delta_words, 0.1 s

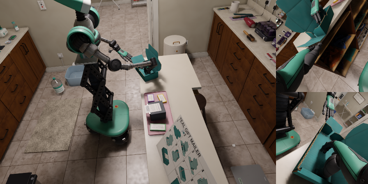R 0 1109 1406, 1 100 1, -40 0 92, 61, tips 14 9 125, 24 85 125, 7 85 125, -10 40 66, -21 39 59. L -229 1123 1654, 5 100 -1, -91 6 41, 28, tips 55 -104 74, 26 -141 100, 4 -153 102, -18 -145 98, -40 -122 87. Base. Camera 2007, -6 68 73, 100 8 0

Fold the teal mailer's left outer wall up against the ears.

R left 1 down 13 near 1 tipleft 1 close 4t498505500i500500500m501503501r500500499l500500500 L right 17 up 11 away 7 cw 7 tipleft 1 open 1t500500500i501498496m500499499r500500500l499499498
